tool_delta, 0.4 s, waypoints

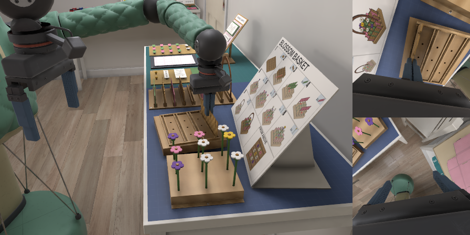R -224 250 469, 0 100 0, -26 0 -97, 110. L 89 440 830, 0 100 0, -98 0 -20, 1. Camera 516, -1 48 87, 100 3 0

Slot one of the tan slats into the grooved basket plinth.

R500500500 L500500500500500501522
